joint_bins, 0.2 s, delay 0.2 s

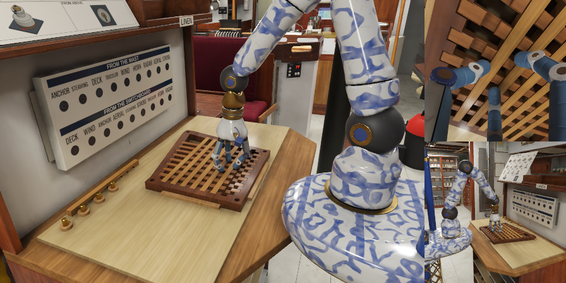R joints 31 16 27 130 -12 34 3, 404 -42 50, 4 0 -100, 100 2 4, 40, tips 0 -15 147, 31 17 147, -30 16 147. Torso joints 549. Base. Camera 143 676 487, 37 -83 -43, -92 -39 -2

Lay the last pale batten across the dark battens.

121 139 125 106 124 130 133 76 128 128 128 127 127 128 128 129 128 128 128 128 128
